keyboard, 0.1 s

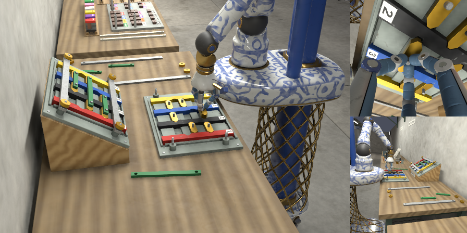R 97 719 1304, -1 99 16, -98 2 -21, 3, tips 0 -10 145, 8 5 145, -7 5 144. Base. Camera 784, 0 51 86, 100 0 0

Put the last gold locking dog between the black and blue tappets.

> f1 s1 x3
